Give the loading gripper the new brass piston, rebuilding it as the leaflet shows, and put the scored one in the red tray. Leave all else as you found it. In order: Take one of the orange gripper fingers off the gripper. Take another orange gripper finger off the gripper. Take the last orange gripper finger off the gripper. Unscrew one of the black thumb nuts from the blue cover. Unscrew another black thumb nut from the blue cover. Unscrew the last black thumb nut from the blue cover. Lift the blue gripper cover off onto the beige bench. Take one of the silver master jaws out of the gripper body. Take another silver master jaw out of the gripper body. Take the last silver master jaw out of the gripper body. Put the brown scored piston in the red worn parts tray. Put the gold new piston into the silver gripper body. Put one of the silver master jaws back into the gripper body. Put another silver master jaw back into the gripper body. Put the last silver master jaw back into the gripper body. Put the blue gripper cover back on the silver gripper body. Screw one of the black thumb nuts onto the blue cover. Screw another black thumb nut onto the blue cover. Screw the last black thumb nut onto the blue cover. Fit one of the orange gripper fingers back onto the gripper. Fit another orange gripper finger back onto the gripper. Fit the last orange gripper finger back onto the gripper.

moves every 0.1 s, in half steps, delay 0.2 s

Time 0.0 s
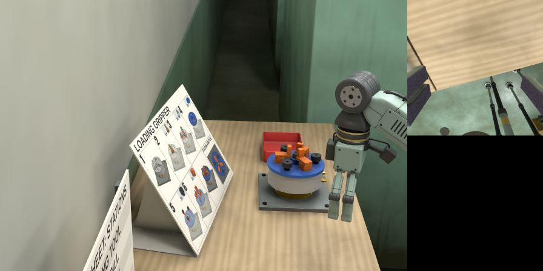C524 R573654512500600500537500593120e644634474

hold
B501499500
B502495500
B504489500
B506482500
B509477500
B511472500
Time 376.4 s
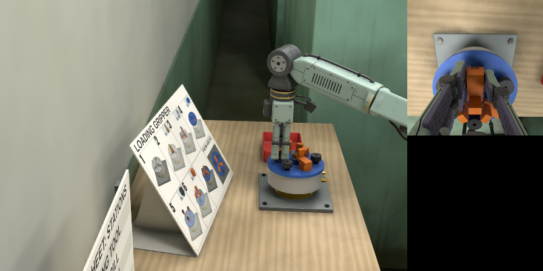C524 R551665601500600500507500600025e627628560

R500518500
hold
R500510500
hold
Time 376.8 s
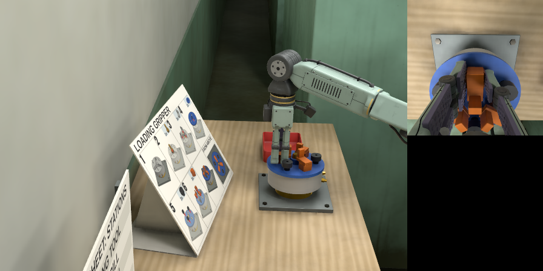C524 R551668601499600500507500600025e627630559

hold
R500502500
R500496500
R502494499
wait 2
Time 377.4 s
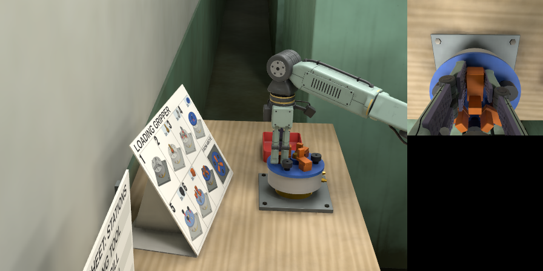C524 R550668601500600500507500600025e627630559

hold
R500496500e501490504
R500500500500500500514
R500500500500500500507
hold
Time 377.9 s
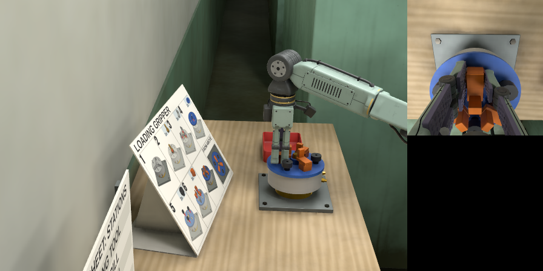C524 R551668601500600500507500600025e628629559

hold
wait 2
R500488500
R500472500
R500448500
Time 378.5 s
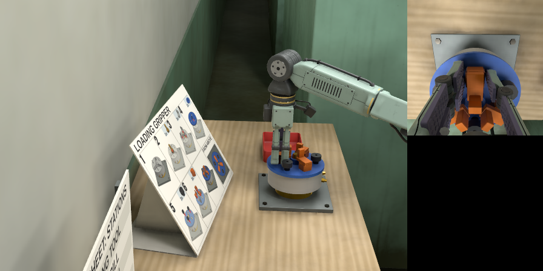C524 R551668601500600500507500600032e628629559

R504432501500500500540
R531430499500500500540e511482501
R561444495500500500540e532496482
R587462491500500500540
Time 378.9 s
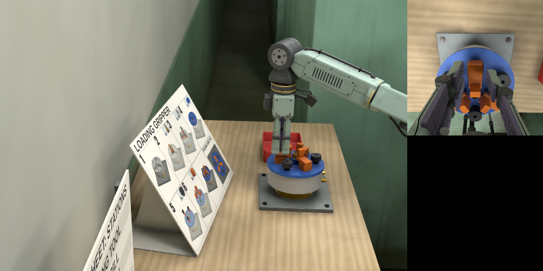C524 R551659601500600500507500600032e627625561

R600474491499500498540
R604482492499500498540
R604486492499500498540e580500468
R600490491501500497540e579500473
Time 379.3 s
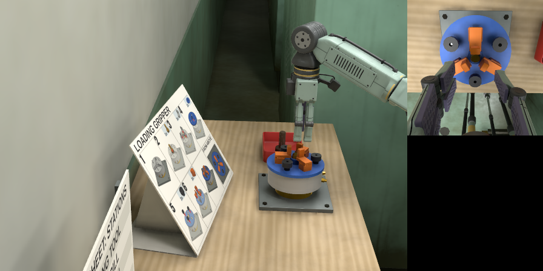C524 R564650600499600500507500600056e637625556

R590494493501500497540
R568496495501500497533
R543498497
R520500498
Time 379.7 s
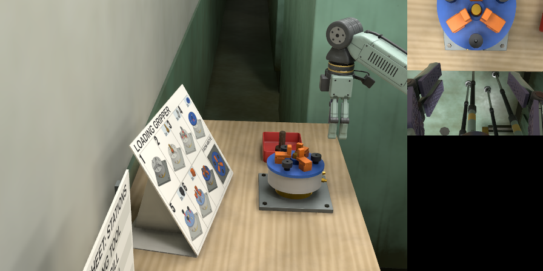C524 R587647598499600500507500600096e653625550

hold
hold
hold
hold
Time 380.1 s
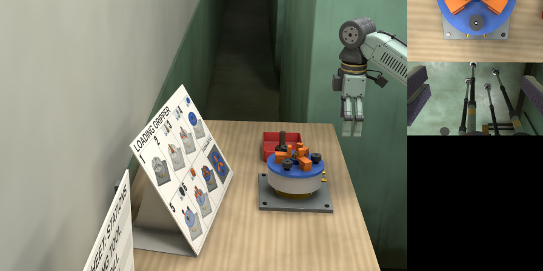C524 R593647598499600500507500600120e657626549

hold
hold
hold
hold
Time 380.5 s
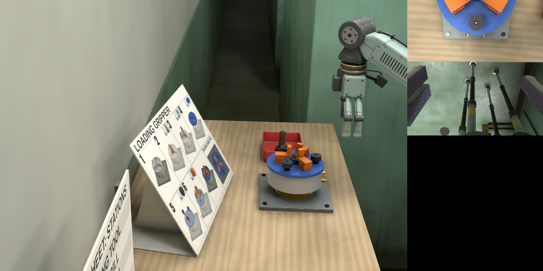C524 R593647598500600500507500600120e657626549

hold
hold
hold
hold
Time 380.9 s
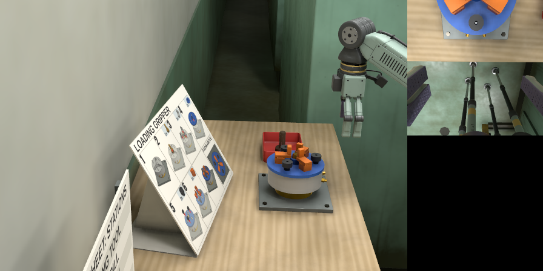C524 R593647598500600500507500600120e657626549

done
